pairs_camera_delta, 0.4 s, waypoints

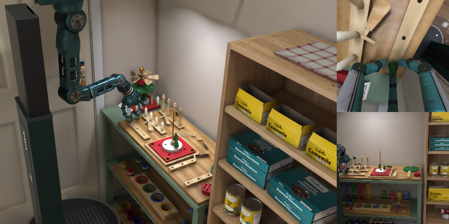R -198 33 2218, -4 87 50, -92 16 -35, 33, tips 0 -25 152, 22 12 153, -22 13 152. Base. Camera 1193, 4 -87 -50

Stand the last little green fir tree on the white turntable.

position x=+0 y=+0 z=+0 grip=-12 thumb thumb_x=+0 thumb_y=+6 thumb_z=+0 index index_x=-7 index_y=-4 index_z=-1 middle middle_x=+5 middle_y=-3 middle_z=+0
